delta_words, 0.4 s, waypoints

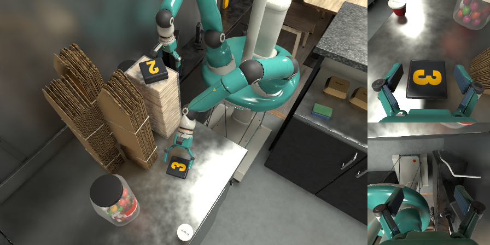R -99 857 905, 0 100 0, -81 0 58, 96. L -61 997 427, -25 59 -77, -95 0 31, 96. Camera 1049, -3 84 54, 100 3 0

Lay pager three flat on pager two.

R right 0 L right 1 down 39 near 1 tipaway 0
